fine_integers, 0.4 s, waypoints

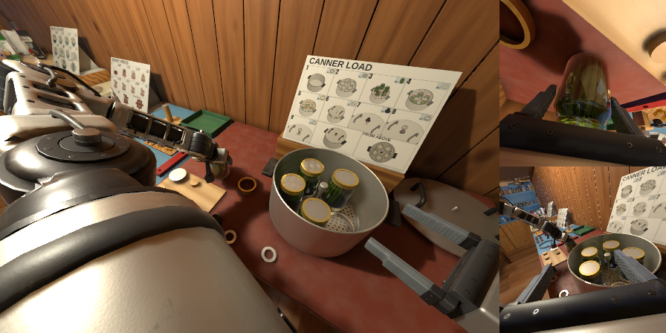R 355 -5 255, 17 97 -17, 99 -17 0, 105. L 322 511 66, 43 38 -82, -66 75 0, 88. Base. Head 49 45. Camera 94 61 520, 47 53 -70, 75 -66 0
35525,-454,25482,-14728,-12381,-12356,10542,32192,51118,6573,-8982,23914,2795,8849,0,0,0,8508,7797

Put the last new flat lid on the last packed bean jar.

35523,-443,25481,-14728,-12379,-12353,10542,30993,50443,10212,-8999,23931,2761,8849,3,9,4,8505,7797
